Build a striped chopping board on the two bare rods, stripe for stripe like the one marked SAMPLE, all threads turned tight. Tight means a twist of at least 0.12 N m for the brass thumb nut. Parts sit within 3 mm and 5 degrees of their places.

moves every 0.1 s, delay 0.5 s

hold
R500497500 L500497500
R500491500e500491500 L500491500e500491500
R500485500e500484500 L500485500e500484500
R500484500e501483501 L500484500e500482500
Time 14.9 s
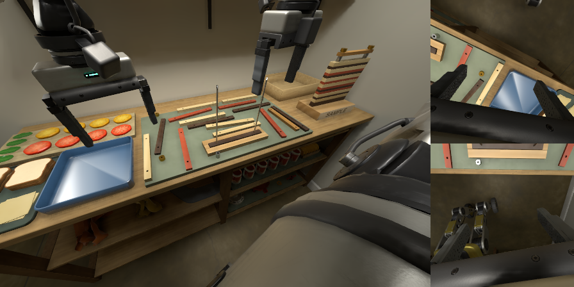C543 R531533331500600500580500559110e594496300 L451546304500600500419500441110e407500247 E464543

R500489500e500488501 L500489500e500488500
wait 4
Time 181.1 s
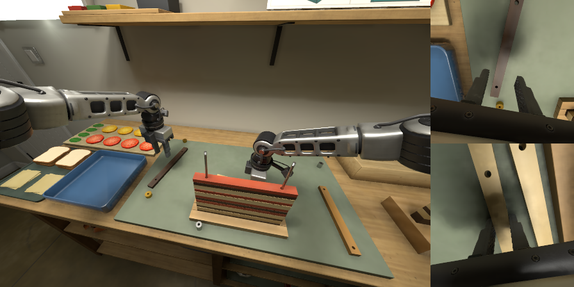C538 R535620331500600500469500405023e588536294 L444599356500600500592500460043e411524295 E500538

R500480500e503486499 Le500501500
R499465499500499500500 Le502498501
R498454497500498500500
R496448493500497500500
R494448488499496500500
R491449485499497500500
R489449484499498500500
R487449485500498500500e497474495
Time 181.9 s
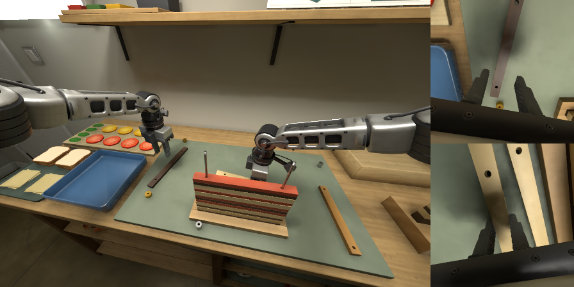C538 R534609331500600500470500405023e591527292 L444598356500600500592500460043e411523295 E500538

R485449487e493473496
R485449487500499500500e492475496
R486450486e492476495
R487451481e492476494
R489455475499499500500e495478492
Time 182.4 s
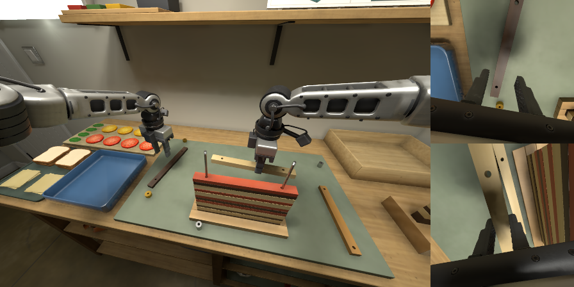C538 R530580324500600500475500403023e592514289 L444598356500600500592500460043e411523295 E500538

R492468469499498500500e499483491
R495483468500497500500e503489491
R498497478500496500500
R500506489499497500500
R500507496499498500500
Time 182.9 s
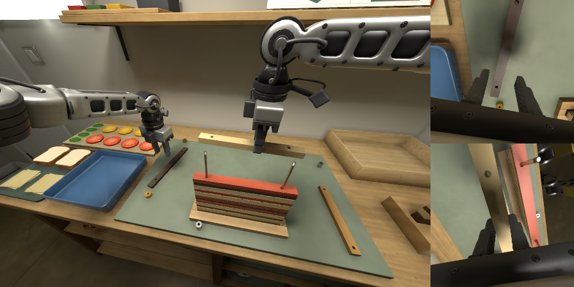C538 R523555316500600500476500403023e589503286 L444599356500600500592500460043e411524295 E500538

hold
hold
hold
R500504501
R500508501
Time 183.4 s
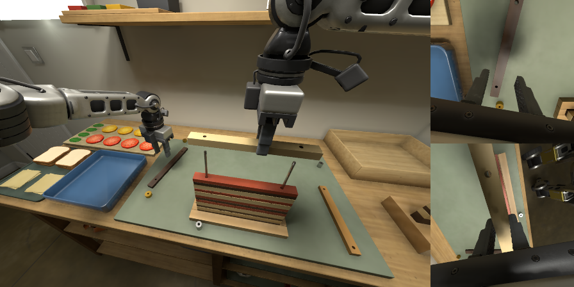C538 R521547303500600500482500402023e589498283 L444598356500600500592500460043e411524295 E500538

R500509501
R500508500
R500506500
R501505500
R502505500
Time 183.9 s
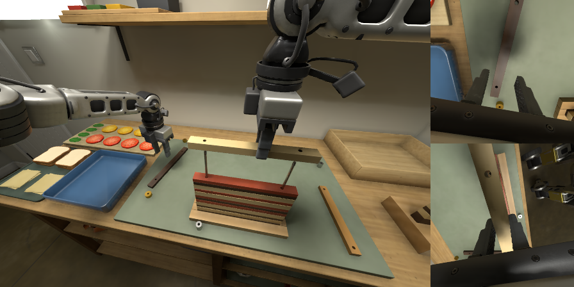C538 R521550303500600500482500402023e590499283 L444599356500600500592500460043e411524295 E500538

R502505501
R501503500500500500500
R499502499
R497502499
R497502499
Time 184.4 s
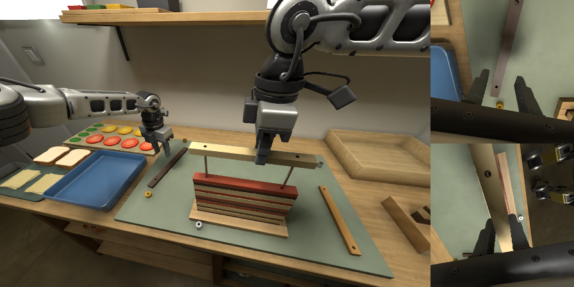C538 R521553303500600500482500402023e590501284 L444599356500600500592500460043e411524295 E500538

hold
R501501500
hold
hold
hold
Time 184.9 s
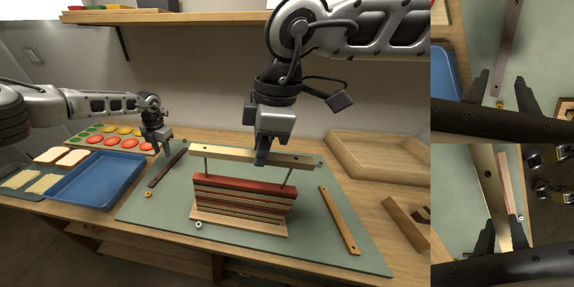C538 R520555303500600500482500402023e590501285 L444598356500600500592500460043e411524295 E500538

R500506500 L499509500500500500495
R500513500 L499519501
R500523501 L500529500
R500530501 L501533499
R500532500e501511505 L501534499
R500529500e501509504 L500530500
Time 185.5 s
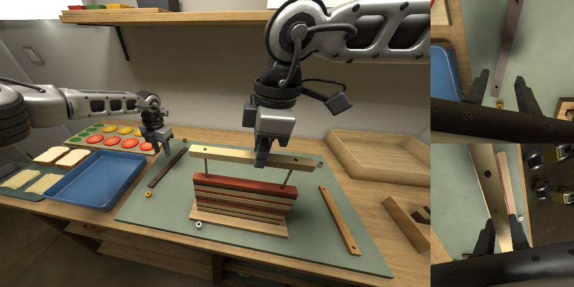C538 R521555303500600500482500402023e590502285 L444599356500600500592500460043e411524295 E500538

R500521500 L500522500
R500513500 L500514500
R500507500 L501507500
hold
hold
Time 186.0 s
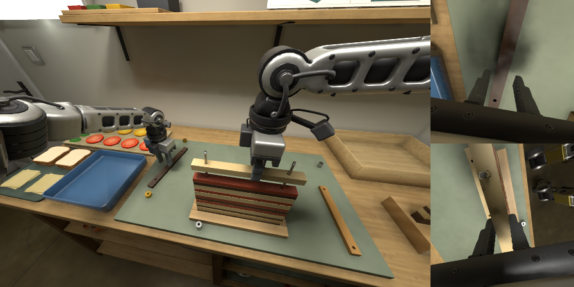C538 R521568303500600500482500402023e590507287 L444614356500600500592500460038e413532296 E500538

R500501500500500500517 L499499500500500500462
hold
hold
hold
hold
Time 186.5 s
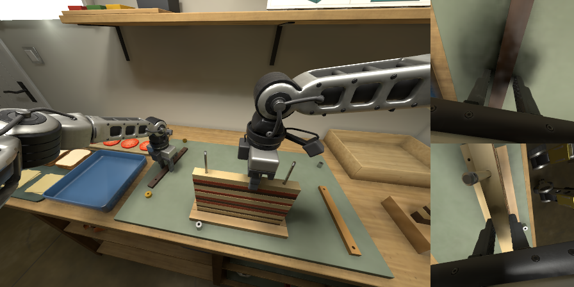C538 R520575303500600500482500402023e590510288 L444621356500600500592500460038e415536297 E500538

hold
R500491500 L500491500
R501483501 L501480500
R503478504 L502467499500504500500
R506478510 L505457497500509500500
R516483521 L511452491499514500500
R528490528 L519454485499517500500e496470494
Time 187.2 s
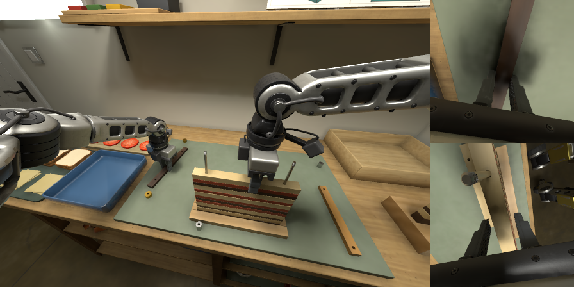C538 R520575303500600500482500402040e590510288 L444621356500600500592500460023e414536297 E500538

R539497523 L526458481500518500500
R545502512500501500503 L530462479500518500500
R548506499e534510472 L533464478499518500500
R549507490e534510467 L535464478499519500500
R548506483 L536464480500519500500
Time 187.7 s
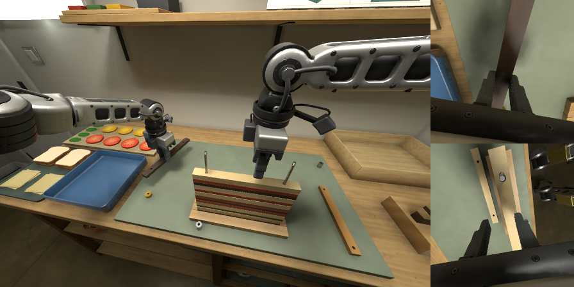C538 R524565308500600500482500402040e593507286 L446602354500600500586500449023e411525295 E500538

R546505480 L536464481500518500500
R543505479 L535466480500518500500
R539504478 L535467479500518500500
R529502483 L535469476499518500500
R519501489 L536471473499519500500
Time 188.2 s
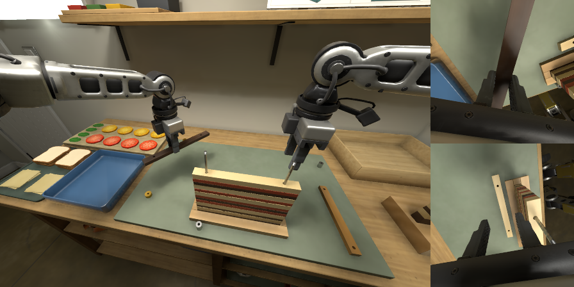C538 R548566313500600500482500402043e609512273 L463580343500600500563500422023e412512293 E500538

R509501495 L535474471500519500500
L534476469500518500500e519484496
L533479466500518500500e520485496
L533481465500518499500e521488497
R500500500 L530486467499516499500e520490497
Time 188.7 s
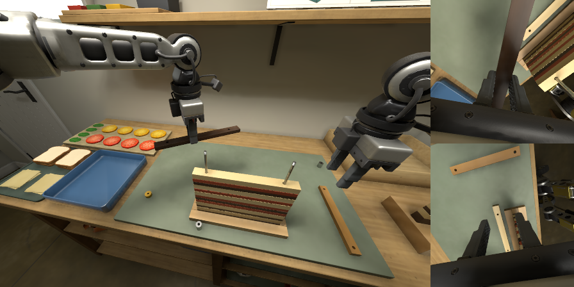C538 R570568302499600500482500402043e622522253 L482561331500600500532500405023e421503293 E500538

L525492472499514500500e518494498
L516500482500509500500
L508507492500504500500
L503506497
hold
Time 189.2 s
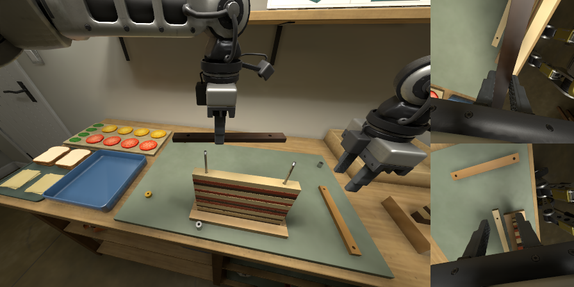C538 R572568301500600500482500402043e623523251 L501549314500600501497501400023e433495291 E500538

L500500500
hold
L500501501500501500500
L500505501
L500508501
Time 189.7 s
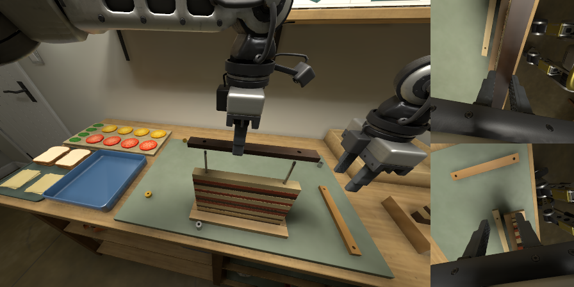C538 R572568301500600500482500402043e623523251 L509549305499600500482500402023e439494291 E500538

L500508500
L500507500
L500507500500501499500
L500506500
L501505499500500500500
L502504498
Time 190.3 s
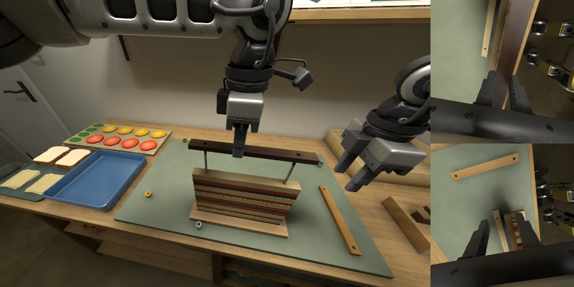C538 R572568301500600500482500402043e623523251 L509550305499600500481500402023e438495292 E500538

L501503499
L500502501
L498502502
L497502502
L499503501
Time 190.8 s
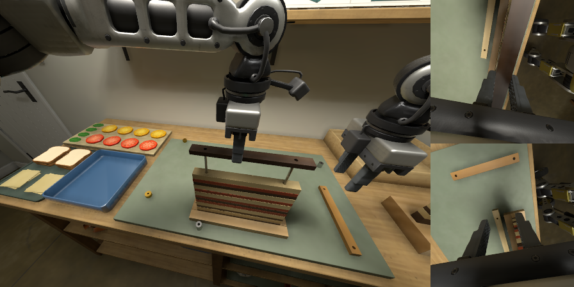C538 R572568301500600500482500402043e623523251 L509554305500600500481500402023e438497293 E500538

L501502499
hold
hold
hold
L500508500
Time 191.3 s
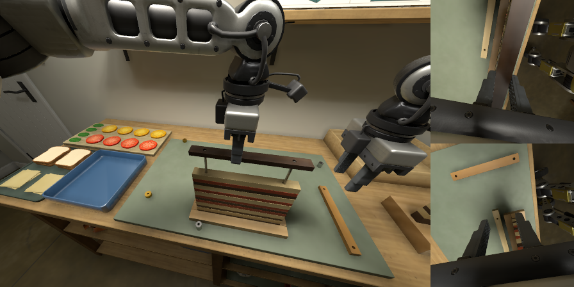C538 R572568301500600500482500402043e623523251 L509555305500600500481500402023e438497293 E500538

L500517500
L500526500
L500530500
L500526500
L500518500500500500517
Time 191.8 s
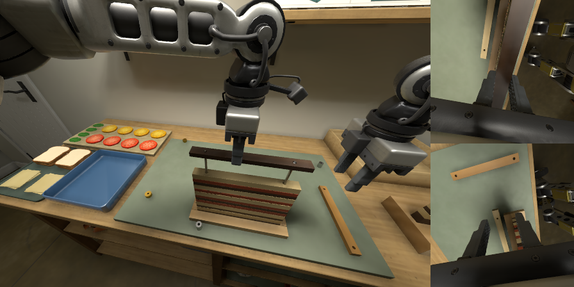C538 R572568301500600500482500402043e623523251 L509556305500600500481500402023e438497293 E500538

L500509500
hold
hold
hold
hold
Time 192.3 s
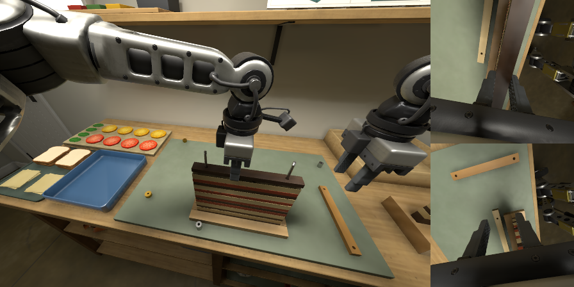C538 R572568301500600500482500402043e623523251 L509569305500600500481500402024e438503296 E500538

R497508501500500500460 L500492500
R493519502500500500460 L500485500500501500500
R488532505500500500460 L499485500500504501500
R485542507500500500487e495503516 L497487498501507501500
R484549508e493502519 L495488496501512502500
R483551507 L491490494501515503500e496493496
R484551507 L489492492501517503500
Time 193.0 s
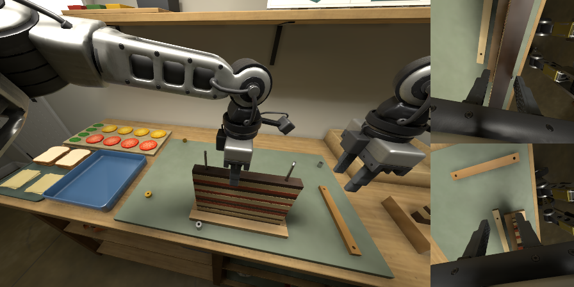C538 R572569301500600500482500402043e623523251 L509569305500600500481500402040e438503296 E500538

R486549506 L488494491501517503503
R492542504 L488496491501517503500
R497535502 L487497491502517503500
R499529500 L487498491502518503500
R500524500 L487499491502517503500
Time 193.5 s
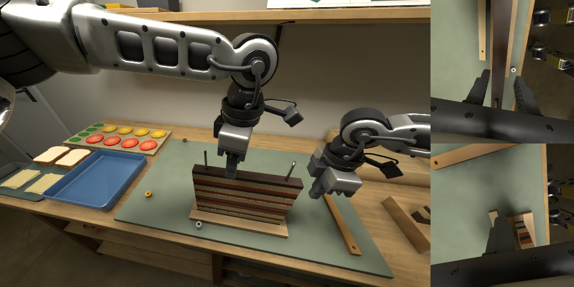C538 R564593304500600499482499402000e620525261 L507562303497600502464500407040e437500294 E500538

R501516502 L487500492502517503500
R501509505 L486501494502517502500
R501503510 L486503495502517502500
R502500514 L486507498503517502500e488501498
R503500516 L488515501503517502500
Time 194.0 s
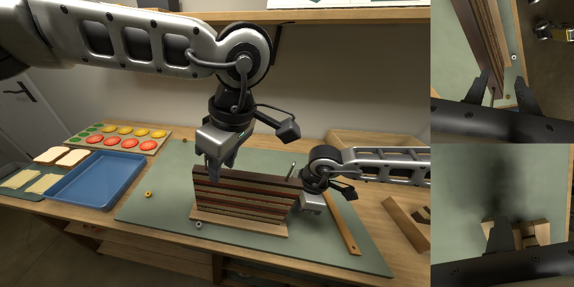C538 R560615306500600499482499402000e615532269 L500560298493600507435500424043e432498293 E500538

R503501516 L489525503503517502500
R503501516 L489536501503517502500
R503501513 L491543498503517501500
R502500508 L492544495503517501500
R500499503 L493541493503518501500
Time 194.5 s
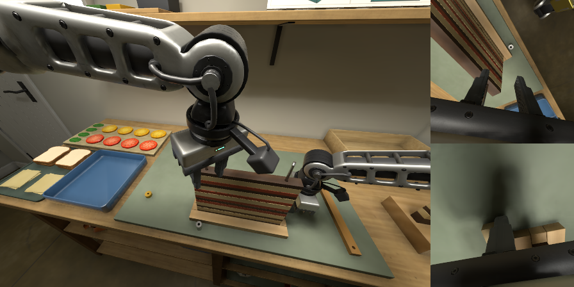C538 R561620310500600499481499402000e613534272 L492562295492599514414500449043e425499292 E500538

R500495499 L495537492503518500500e499515504
R500488497 L495534492503517500500e499515504
R500480498 L496530493503516500500e499516504
R498475501 L497526494503515500500
R490477505500498500500 L498518496502511500500
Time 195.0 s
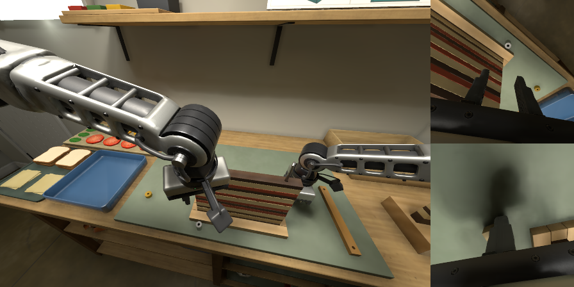C538 R562620317500600499482499402000e611534274 L487584294496597523402500483043e421511296 E500538

R481480509500495500500 L499511496501508499500
R470483513500493500500e481490522 L499505498
R461484514500492500500e473489528 L499502500
R459484510500491500500
R462484504500491500540
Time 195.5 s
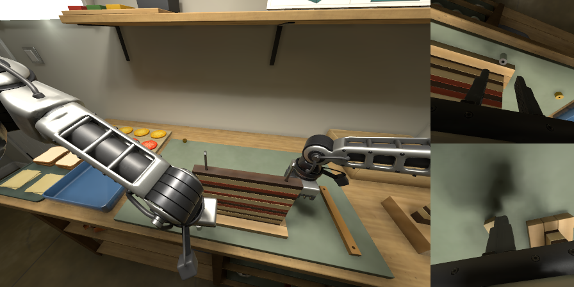C538 R562612316500600500481500402000e613531273 L484599291503596528401500511043e420518297 E500538

R471488500500493500540
R481493498500495500533
R490497499
R497499499
hold
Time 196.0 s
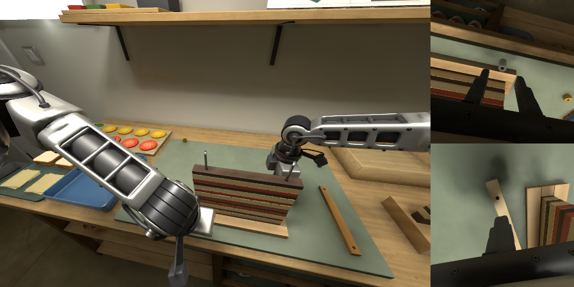C538 R545602322500600500495500400000e602526284 L484602290506596529402500518043e420520297 E500538

hold
hold
hold
R497505506500500500496
R495510511
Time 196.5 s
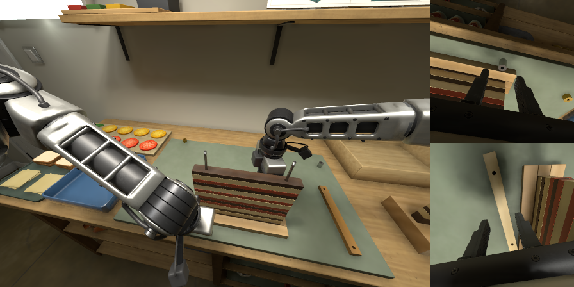C538 R535598322500600500502500400042e596524288 L484602290506596529402500518043e420520298 E500538

R497516506
R501520497500499500500
R503523493
R502526493
R501528496
R500527499
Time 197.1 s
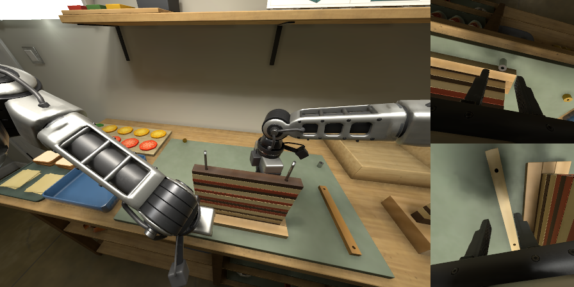C538 R534601325500600500502500400038e594527290 L484602290506596529402500518043e420520297 E500538

R500521500
R501514500e497503502
R500507500e500500500
hold
hold
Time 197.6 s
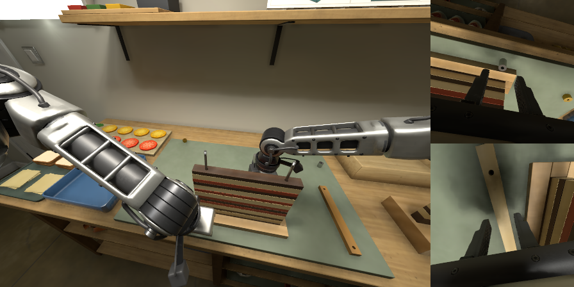C538 R535613322500600500503500400038e594532290 L484602290506596529402500518043e420520298 E500538

R500500500500500500462
hold
hold
hold
hold
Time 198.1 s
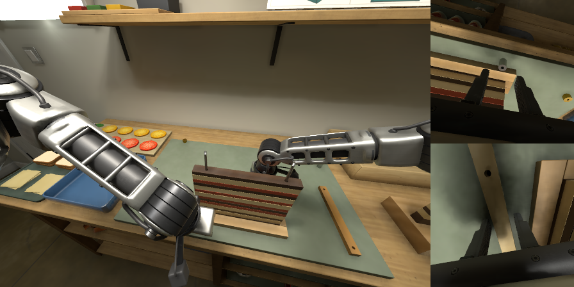C538 R535620322500600500503500400038e593535291 L484603290506596529402500518043e420520298 E500538

hold
R500492500
R500483501
R499474502500502500500
R499467505500504500500
R497460508500505500500
R494455510500504500500
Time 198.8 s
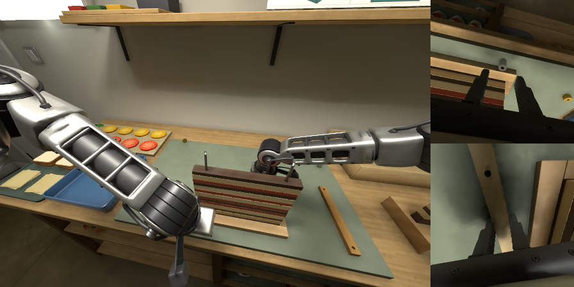C538 R535620322500600500503500400023e593535291 L484603290506596529402500518043e420520298 E500538

R492451507500503500500e497476499
R493450503500503500500e496474498
R494450499500503500500
R493449496500502500500
R493450493500502500500
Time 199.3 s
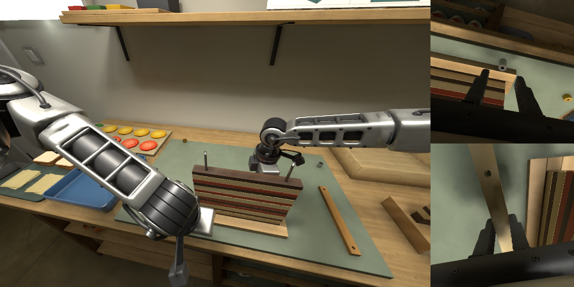C538 R534603324500600500497500400023e594529290 L484603290506596529402500518043e420520298 E500538

R492451490499502500500
R491452486499502500500
R490454483500502500500e495476493
R489459476500502500500e496476492
R487466469500502500500e496479492
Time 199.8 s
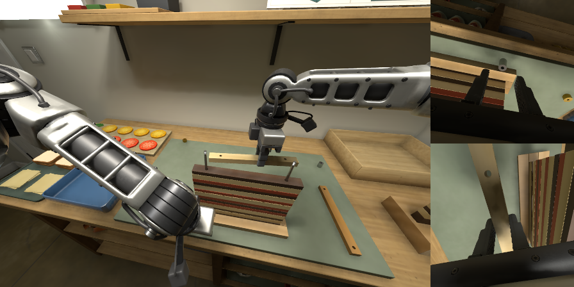C538 R530572324500600501492501400023e592513288 L484602290506596529402500518043e420520297 E500538

R487479467500503500500
R488491470499504500500
R492502481499504500500
R497508492500503500500
R500507498
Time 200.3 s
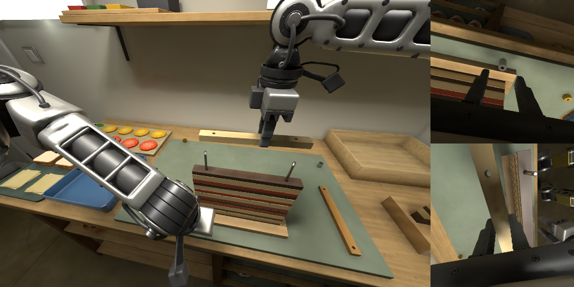C538 R525550314500600500489500401023e591503285 L484602290506596529402500518043e420520298 E500538

hold
hold
hold
R500504500
R500508500
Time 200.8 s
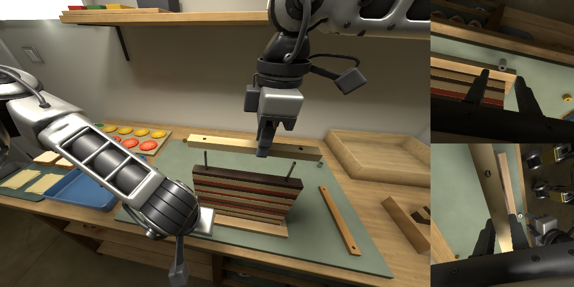C538 R521549303500600500483500402023e590499283 L484602290506596529402500518043e420520298 E500538

R500509500
R500507500
R500506500
R500506500
R502505500
R503504501
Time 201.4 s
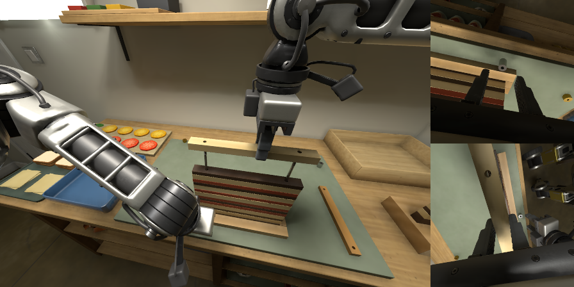C538 R520550303500600500483500402023e590500284 L484602290506596529402500518043e420520298 E500538

R501503500
R499502499
R498502499
R497502499 L500500500
R498503499
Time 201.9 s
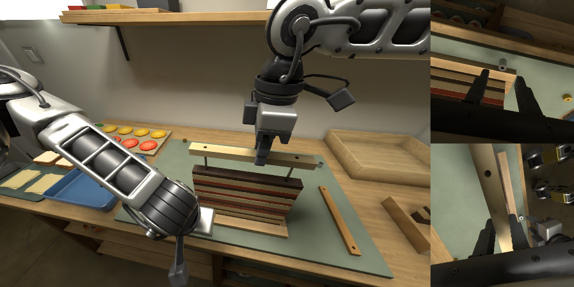C538 R521554303500600500482500402023e590501284 L484602290506596529402500518043e420520298 E500538

R501503500
hold
hold
hold
L500502508501500500489
